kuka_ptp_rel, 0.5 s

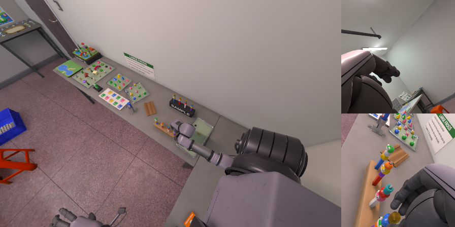R joints -22 8 110 -12 -55 32, 349 -346 163, -1 0 -100, 92 -39 -1, 21, tips 15 29 125, 22 65 125, 5 65 125, -11 40 66, -27 38 59. L joints -26 8 136 136 32 -134, 443 258 383, 75 26 -61, -59 -17 -79, 96, tips 15 12 123, 26 -105 124, 5 -106 125, -16 -106 122, -40 -102 103. Torso joints 666. Base. Camera 197 -55 983, 28 -42 -87, -83 -55 0

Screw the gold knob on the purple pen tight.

R: PTP_REL {A1 2.17, A2 22.47, A3 -0.78, A4 57.28, A5 -1.16, A6 -62.81}
R: GRIP(21.5)
L: PTP_REL {A1 0.05, A2 0.07, A3 0.00, A4 0.03, A5 0.05, A6 0.01}
